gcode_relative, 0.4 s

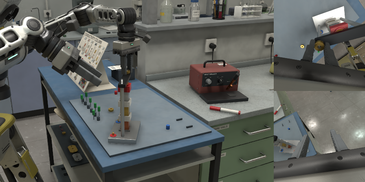R 459 -243 343, 77 14 -62, 18 -98 0, 55. L 506 123 256, 0 -1 -100, -55 -84 1, 24. Base. Camera 627 -1059 607, -6 94 -34, 100 7 0

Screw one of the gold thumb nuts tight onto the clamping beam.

T2 G91 G1 X0.0 Y0.0 Z0.0 A0.2 B0.0 C-20.2 S16.2
